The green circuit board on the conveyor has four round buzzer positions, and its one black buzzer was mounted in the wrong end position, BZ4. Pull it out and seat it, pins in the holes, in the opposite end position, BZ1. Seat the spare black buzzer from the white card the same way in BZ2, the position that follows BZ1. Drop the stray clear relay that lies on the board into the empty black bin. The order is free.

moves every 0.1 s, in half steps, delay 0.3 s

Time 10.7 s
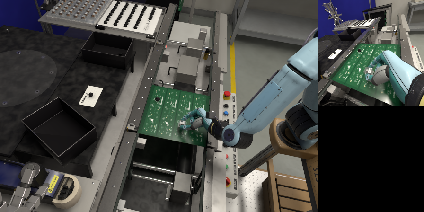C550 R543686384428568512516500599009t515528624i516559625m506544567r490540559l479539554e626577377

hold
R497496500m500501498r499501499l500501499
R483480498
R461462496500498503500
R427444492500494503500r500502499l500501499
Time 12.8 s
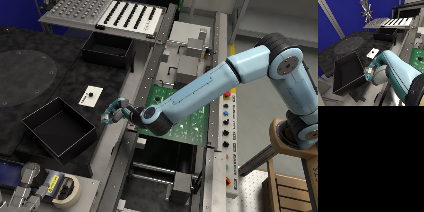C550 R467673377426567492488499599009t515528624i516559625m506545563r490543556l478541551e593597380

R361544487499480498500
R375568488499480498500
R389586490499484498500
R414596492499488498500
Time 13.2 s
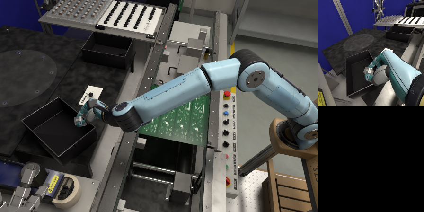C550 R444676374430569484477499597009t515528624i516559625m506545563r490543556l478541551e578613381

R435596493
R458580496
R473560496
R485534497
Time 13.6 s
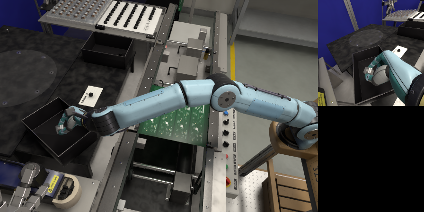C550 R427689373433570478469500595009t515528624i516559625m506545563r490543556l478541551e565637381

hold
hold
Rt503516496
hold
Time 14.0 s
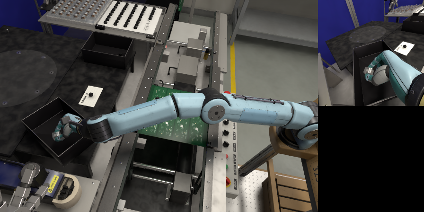C550 R422698372433570477468500595009t515528624i516559625m506545563r490543556l478541551e561652379

R503498500
hold
hold
Rt501515496i502487496
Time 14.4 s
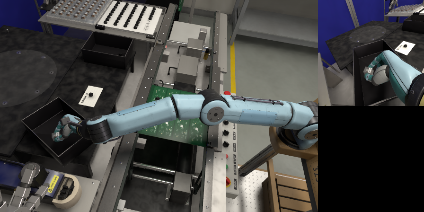C550 R422699372432570477468500595009t516528624i516560625m506545563r490543556l478541551e560653378

Rt501510498i501495499
Rt500495502i499514503m500499503r500499502l500500501
Rt499477502i498534501r500500503
Rt498463499i499538498m500497508r500498507l501498505
Rt499467498m500499508r500498508l501498507
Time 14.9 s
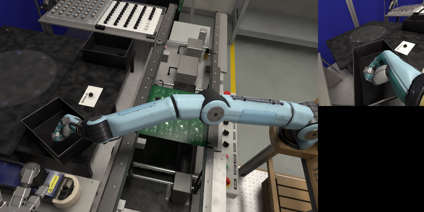C550 R422699372432570477468500595009t516529624i516561626m506545563r490543556l478541551e560653378

Ri501515496m500500507
Rt501490498m500501504r500499503
Rr500500502l500500502
hold
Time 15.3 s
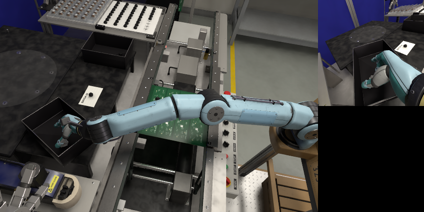C550 R422699372432570477468500595056t515497625i515595627m506542570r490541562l479540555e560653378

R504488505t500508501i500497500
R504468515t500511502i500493501
R509444536502500499500t500512501i500491500
R516430567503504495500t500509500i500494499
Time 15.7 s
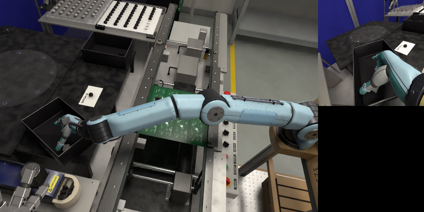C550 R422699372432570477468500595070t515488623i515603625m506543574r490540566l479539559e560653378

R523432598505508491500t500509495
R527448619507512487500t500510489i500496494
R529468631509514485500t500511483i500493489
R531482637507514484500t500509486i500491485e509476555
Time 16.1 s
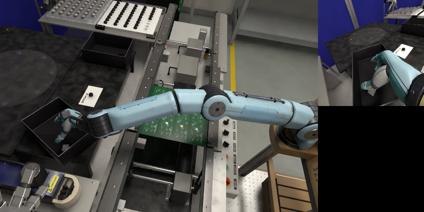C550 R423692379433571479469499595050t516502624i515591626m506543574r490541566l478539559e562646383

R533492638506514482500t500509492i501491487
R531492640505514481500t500504497i501491492
R532494641505514481500t501504499i501496497
R532500641503514482500t501504500i501497500
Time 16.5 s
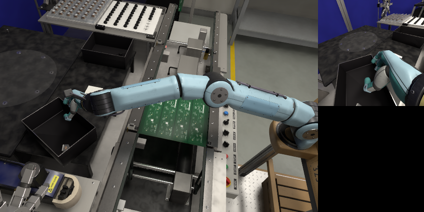C550 R427687396437576485475498597033t516514609i515582615m506543574r490541566l478539559e563642390

R533508638502512483500i500496500
R530526633499512483500t499500500i500499500
R526554615499510486500t499500499i500497499m500500499r500500499l500500499
R521588589499508486500t500498500i500499500m500501500r500499500l501500500
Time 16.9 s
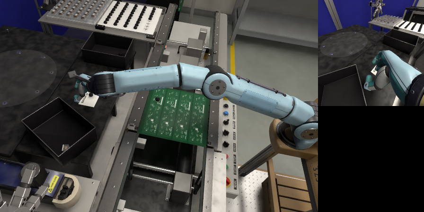C550 R432687418444583492482498598023t517520606i517575608m506543574r490541566l478539559e564642399

R514604558t501502500m500500501
R508606532i500498500m499500500r500500499
R506592513t500501500i500499500m500499500r500501500
R504570505t500501500i500501500
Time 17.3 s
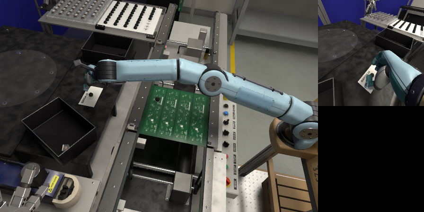C550 R436694437451587494487500599021t516521606i517571607m506544574r490540566l479539559e563648407

R503548500i500501500
hold
Rm500501500
hold
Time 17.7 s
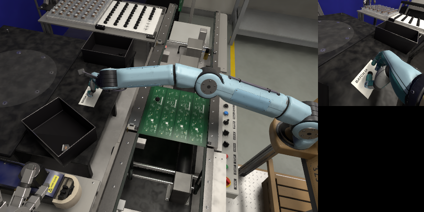C550 R437711441453588494488500599019t517523606i517571608m506543574r490541566l479539559e562656410

hold
R502498499
hold
R502500499
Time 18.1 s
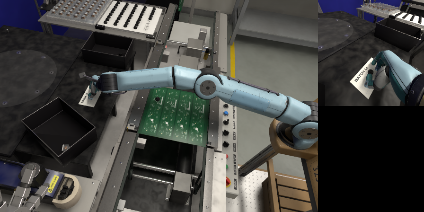C550 R437713441453588495489500599019t517523606i517571608m506544574r490541566l479539559e562656410

R502504499
R503508500
R503512500
R503512500
R502512499
R502512499
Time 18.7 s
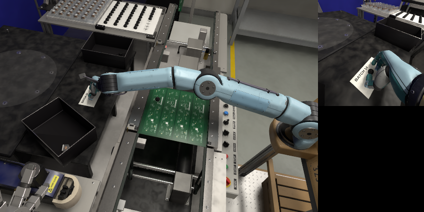C550 R437714441453588495489500599019t517523606i517571608m506544574r490541566l479539559e562657410

R502514499
R502512499
R502510499
R502506499
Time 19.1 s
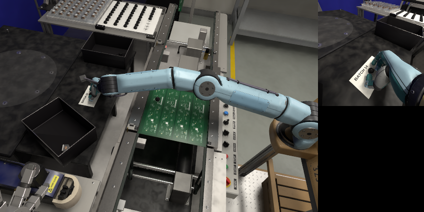C550 R437716441453588495489500599019t517523606i517571608m506544574r490541566l479539559e562657410

R502504499
R502504499
R502504499
R502504499
